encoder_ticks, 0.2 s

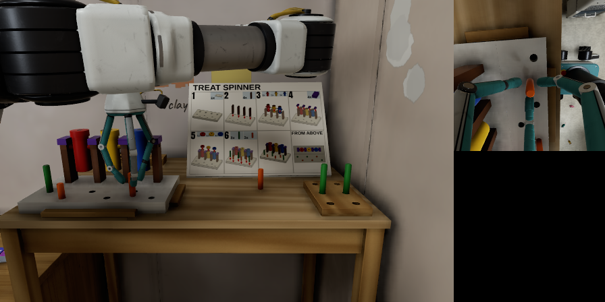R joints 101 60 -88 137 -83 93 107, 316 -171 67, 0 0 -100, -87 50 0, 28, tips 0 -21 200, 18 10 199, -17 10 200. Torso joints 281. Camera -298 -439 287, 97 9 -24, 9 -100 -1
3195,2732,1048,3607,1098,3105,3267,28,0,-21,200,18,10,199,-17,10,200,281

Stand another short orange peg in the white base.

3195,2731,1048,3607,1098,3105,3267,10,0,-12,200,11,7,199,-10,6,200,281
